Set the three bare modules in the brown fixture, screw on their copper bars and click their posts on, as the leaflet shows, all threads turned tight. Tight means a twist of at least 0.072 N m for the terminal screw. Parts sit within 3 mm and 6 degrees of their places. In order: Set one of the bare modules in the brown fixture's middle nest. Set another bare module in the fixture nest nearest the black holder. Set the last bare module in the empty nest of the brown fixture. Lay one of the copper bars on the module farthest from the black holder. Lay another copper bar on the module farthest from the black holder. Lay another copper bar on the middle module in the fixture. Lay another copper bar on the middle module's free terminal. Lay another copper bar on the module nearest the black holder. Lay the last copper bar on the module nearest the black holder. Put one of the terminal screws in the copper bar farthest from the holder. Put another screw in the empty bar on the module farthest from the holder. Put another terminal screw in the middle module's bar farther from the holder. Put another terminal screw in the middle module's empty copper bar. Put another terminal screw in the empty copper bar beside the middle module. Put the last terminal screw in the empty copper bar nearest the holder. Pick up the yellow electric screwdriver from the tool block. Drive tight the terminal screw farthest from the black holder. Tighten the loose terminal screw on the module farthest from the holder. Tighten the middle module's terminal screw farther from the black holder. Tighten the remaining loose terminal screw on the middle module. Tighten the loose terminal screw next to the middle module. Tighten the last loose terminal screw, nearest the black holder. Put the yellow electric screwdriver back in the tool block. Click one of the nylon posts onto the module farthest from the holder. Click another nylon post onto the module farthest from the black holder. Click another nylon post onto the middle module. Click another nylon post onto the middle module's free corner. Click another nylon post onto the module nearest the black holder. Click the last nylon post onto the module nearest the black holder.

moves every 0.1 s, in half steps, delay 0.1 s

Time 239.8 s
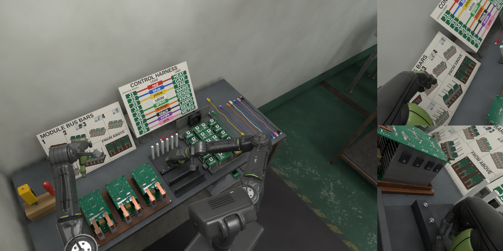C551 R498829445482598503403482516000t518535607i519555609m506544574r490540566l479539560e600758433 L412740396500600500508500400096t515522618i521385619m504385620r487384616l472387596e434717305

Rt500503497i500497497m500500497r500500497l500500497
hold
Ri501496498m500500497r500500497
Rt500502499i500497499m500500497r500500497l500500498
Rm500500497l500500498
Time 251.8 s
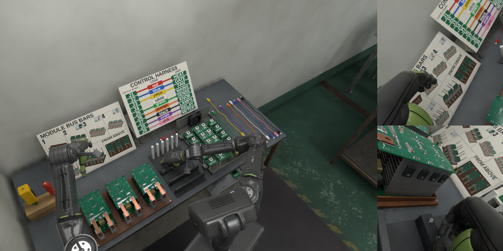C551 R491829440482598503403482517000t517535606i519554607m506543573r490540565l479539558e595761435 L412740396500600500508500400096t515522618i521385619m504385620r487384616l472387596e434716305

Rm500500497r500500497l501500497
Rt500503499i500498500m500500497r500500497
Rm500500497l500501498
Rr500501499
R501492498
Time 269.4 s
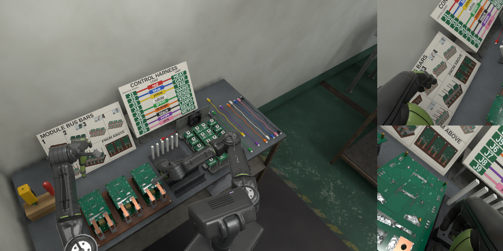C551 R484818424498600503445497584010t517529607i518565608m506544575r490540566l479540559e567763438 L412740396500600500508500400096t515522618i521385619m504385620r487384616l472387596e434717305

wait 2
Rt501500501i500501503
Rt501493508i498509511
Rt501480516i497524517
Rt498466516i498533514
Rt500469509i500527505
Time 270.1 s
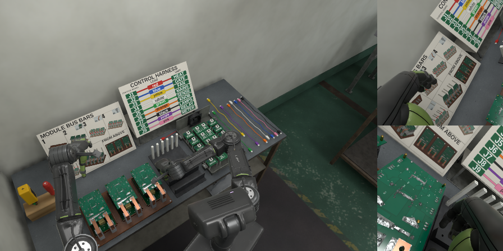C551 R484818424498600503445497584040t518511622i514588625m506544575r490540566l479540559e566763438 L412740396500600500508500400096t515522618i521385619m504385620r487384616l472387596e434717305

Rt499478501i501516499
Rt498489498i500507498
Ri500506498
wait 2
R501498498t500511501i500488501
hold
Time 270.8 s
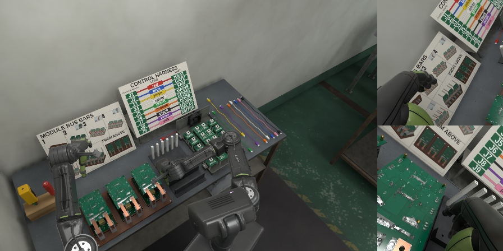C551 R484818424498600503445497584071t515488623i515604624m506544575r490540566l479540559e566763438 L412740396500600500508500400096t515522618i521385619m504385620r487384616l472387596e434717305

Rt500514501i500487501
Rt500512500i500489500
Rt500513500i500488500
Rt500513500i500489500
Rt500512500i500489500
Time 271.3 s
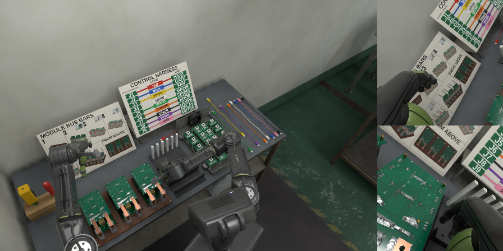C551 R484818424498600503445497584043t515507624i515585626m506544575r490540566l479540559e566763438 L412740396500600500508500400096t515522618i521385619m504385620r487384616l472387596e434717305

Rt500511500i500488500
Rt500509500i500488500
Rt500509500i500494500
Rt500508500i500495500
Rt500502499i500495499m500500499r500500499
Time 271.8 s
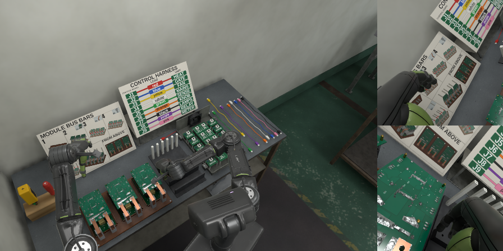C551 R484818424498600503445497584017t515524625i515569626m506544575r490540566l479540559e566763438 L412740396500600500508500400096t515522618i521385619m504385620r487384616l472387596e434717305

Rt500503500i500497500r499500500
Rt500502499i500496499
R501502498t500507499i501494499m500500497r500500498l500500498
R501512496t500501500i500498500m500500501r501500500l500499500
R501524496t500504499i500496499m500500499r500500498l500500499
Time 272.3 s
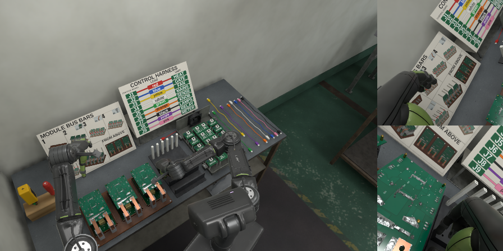C551 R484818424498600503445497584010t515529624i516563625m506544573r490540566l479540559e566763438 L412740396500600500508500400096t515522618i521385619m504385620r487384616l472387596e434717305

R500532498t500497501i499504501m500500502r500500501l500500501
R501532498l500500501
R501524498
R501516498
Ri500501500
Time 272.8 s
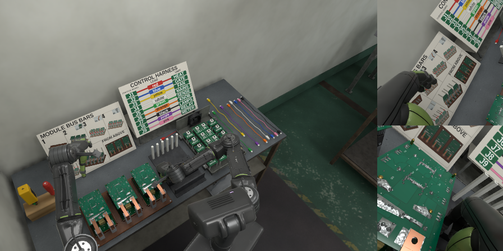C551 R484826423498600503445497584011t515528624i515565626m507544574r490540566l478539560e566767437 L412740396500600500508500400096t515522618i521385619m504385620r487384616l472387596e434717305

hold
hold
R499506496e494500499
R499514496e494502499
R497516497e491506498
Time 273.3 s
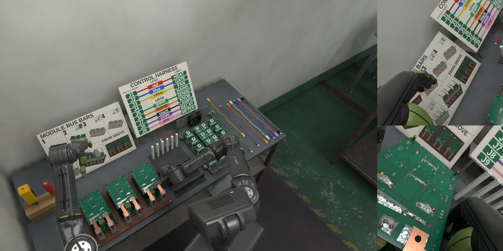C551 R484827423498600503445497584012t515528624i515565625m507544574r490540566l478539560e566767437 L412740396500600500508500400096t515522618i521385619m504385620r487384616l472387596e434717305

R499514496
R499514496
R501514498
R501510498
R502506500
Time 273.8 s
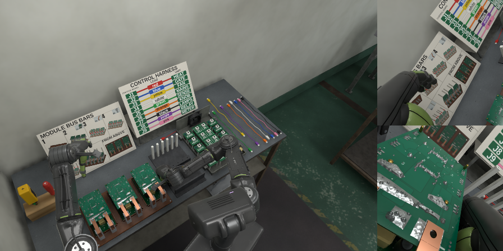C551 R484832423498600503445497584012t515528624i515565625m507544574r490540566l478539560e565769437 L412740396500600500508500400096t515522618i521385619m504385620r487384616l472387596e434717305

hold
hold
hold
R500502500t500501500
hold
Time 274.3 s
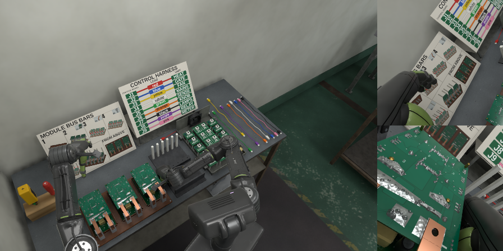C551 R484832423498600502445497584012t515528624i515565625m507544574r490540566l478539560e565769437 L412740396500600500508500400096t515522618i521385619m504385620r487384616l472387596e434717305

R502500500t500501500
R502498500t500506500i500495500
hold
Ri500494500
Rt500506500i501494500
Rt501505500i501494500
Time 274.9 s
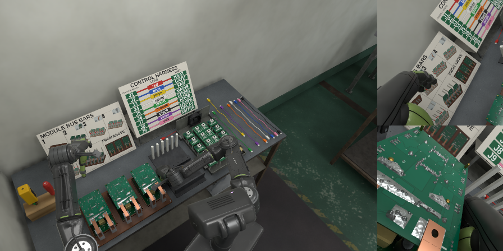C551 R484832423498600503445497584005t515532625i516559626m507544574r490540566l478539560e565769437 L412740396500600500508500400096t515522618i521385619m504385620r487384616l472387596e434717305

Rt500506500i501494500
Rt500507500i500494500
Rt500506500i500498500
Rt501505498i501495498m500500499l500500499
Rt501507497i501493497m500500497r500500497l501500497
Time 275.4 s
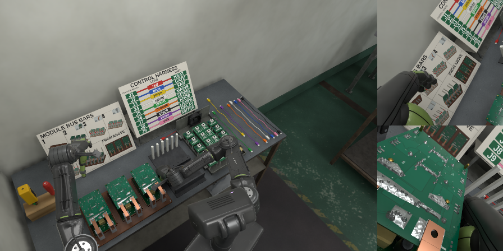C551 R484832423498600503445497584000t515537626i516555626m507544574r490540566l478539560e565769437 L412740396500600500508500400096t515522618i521385619m504385620r487384616l472387596e434717305

hold
Rm500500497r500500497
Ri501495498m500500497r500500497l500500498
hold
Rt500505498m500500497r500501498l500501498
hold
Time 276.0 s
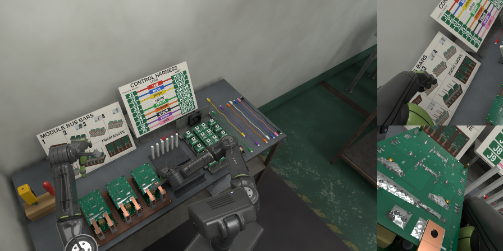C551 R484832423498600503445497584000t515538624i516554625m507544569r490540561l479539556e565769437 L412740396500600500508500400096t515522618i521385619m504385620r487384616l472387596e434717305

R502496500
R501492498m500500498r499501498l500501499
R501486498
R500482498t500502500i500498500m500500499
R500478498t500501500i500499500m500500501r500501500
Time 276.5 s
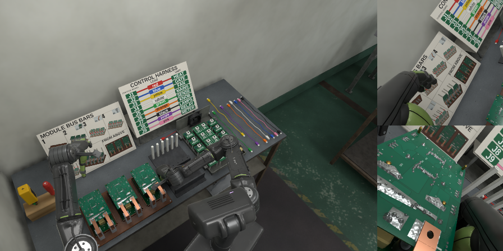C551 R484830423498600503445497584000t515540623i517551624m507544566r490541559l478541554e565768437 L412740396500600500508500400096t515522618i521385619m504385620r487384616l472387596e434717305

R501476498t500501501i500500501m500500508r500499507l501498506
R501478498t500503501
R500480498i500499500
R500486498t500503499i500496499
Rt501507497i501492497m500500498r500500498l500501498
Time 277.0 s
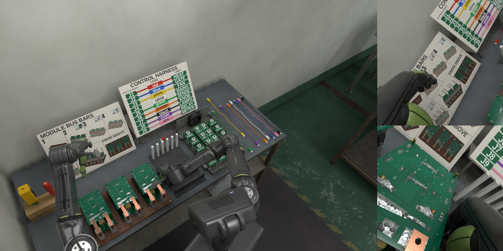C551 R484825423498600503445497584000t514540625i517552626m507544574r490540566l479539560e566767438 L412740396500600500508500400096t515522618i521385619m504385620r487384616l472387596e434717305

Rt501505498i501493498m500500497r500500497l500500497
Rm500500497
Rm500500497r500500497l500500498
Rm500500497r500501498l500501498
Ri501496498r500501498
Rt501505498
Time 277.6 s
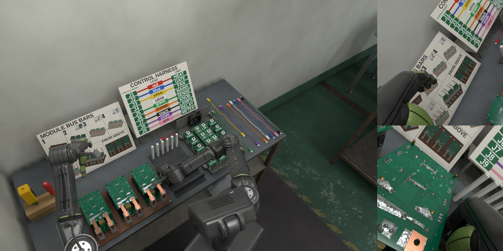C551 R484825423498600503445497584000t514540625i517550625m507544570r490540562l478540556e566767438 L412740396500600500508500400096t515522618i521385619m504385620r487384616l472387596e434717305

Ri501497499
Rt501504499i500501500m500500502r500500501l501500501
Ri500501500m500500503r500500503l501499502
hold
Rt500504499i500501500m500500502l500499502
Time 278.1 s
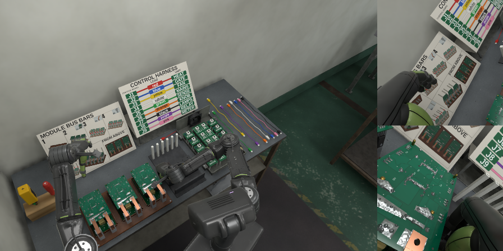C551 R484825423498600503445497584000t515538625i517549625m507544571r490541563l479540557e566767438 L412740396500600500508500400096t515522618i521385619m504385620r487384616l472387596e434717305

Ri500502501m500500502r500500501
Rr500500501l500500501
hold
Rt501506498i501497499
R501500498t501503498i500499499
R501502498t500496499i499507500r500500501l500500501
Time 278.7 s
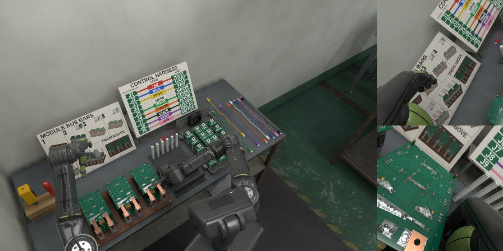C551 R484825423498600503445497584000t514540624i518551626m507544573r490541564l478539558e566767438 L412740396500600500508500400096t515522618i521385619m504385620r487384616l472387596e434717305

R502506500t500490500i498514501m500500501
R500508500t500490500i498516501
R500512500i498509500
R501516498
R501518498t500499500r500499501
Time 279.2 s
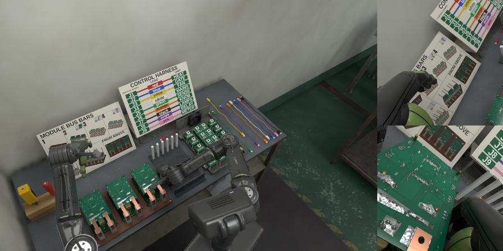C551 R484829423498600503445497584010t514529624i515565626m507544574r490541565l478539559e566768437 L412740396500600500508500400096t515522618i521385619m504385620r487384616l472387596e434717305

R501516498
R500512498t500501501
R500508498
R501504498
hold
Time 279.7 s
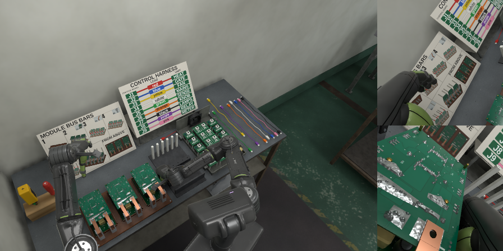C551 R484832423498600503445497584009t515530625i515564626m507544574r490540566l478539559e566770437 L412740396500600500508500400096t515522618i521385619m504385620r487384616l472387596e434717305

hold
hold
Rt501500500
R502500500t501500499
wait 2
R500500500
hold
Rt500501500
Rt500504500i501494500
hold
Ri501494500
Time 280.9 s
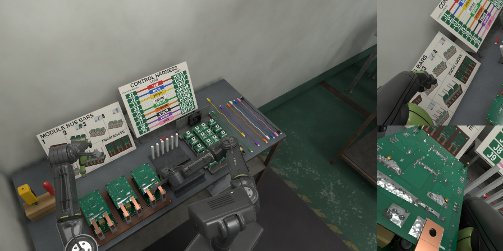C551 R484832423498600502445497584008t515530624i515562626m507544574r490540566l478539559e566770437 L412740396500600500508500400096t515522618i521385619m504385620r487384616l472387596e434717305

Rt500505500i501494500
Ri501494500
Rt500505500i501494500
Rt500507499i500495499
Rt500508499
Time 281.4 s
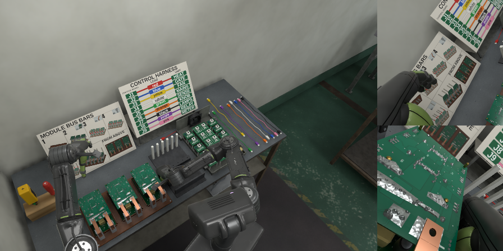C551 R484832423498600502445497584003t515531625i517554626m507544574r490540566l478539559e566770437 L412740396500600500508500400096t515522618i521385619m504385620r487384616l472387596e434717305

Rt500508499
Rt501506498i501495498r500500499
Rt501507498m500500497r500500497l501500498
hold
Ri500498499m500500497r500500497l501500497
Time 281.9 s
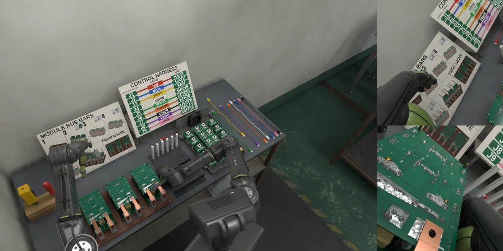C551 R484832423498600503445497584000t515533625i517549625m507544573r490540565l478539559e566770437 L412740396500600500508500400096t515522618i521385619m504385620r487384616l472387596e434717305

Ri500499500m500500497r500501498
R500500500
R497500505r500501498l500501499
R494500508
R494500508i501497499m500500499l500501499
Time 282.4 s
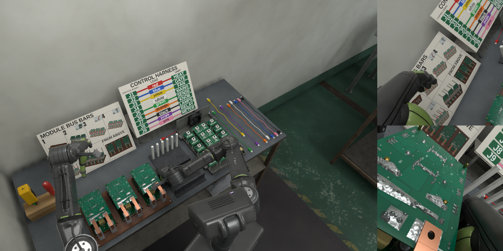C551 R484832424498600503445497584000t515533625i517550625m507544569r490541562l479539556e566770437 L412740396500600500508500400096t515522618i521385619m504385620r487384616l472387596e434717305

R496500507
R497500505
hold
R498502500
hold
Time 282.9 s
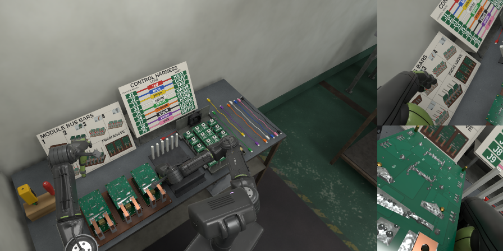C551 R482832426498600503445497584000t515535624i517550625m507544568r490541561l479540555e565770437 L412740396500600500508500400096t515522618i521385619m504385620r487384616l472387596e434717305

hold
R499502502
R496502507
R492504510
R493504512t502503499i500498499
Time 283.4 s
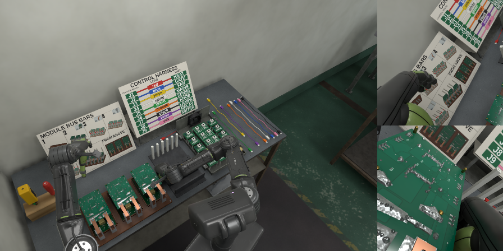C551 R482832426498600503445497584000t515536624i518549625m507544568r490541561l479540555e565770437 L412740396500600500508500400096t515522618i521385619m504385620r487384616l472387596e434717305

R493506512t501502499i500498499
R491506514
R491506514i500499500
R491508514
R492508516t502507499
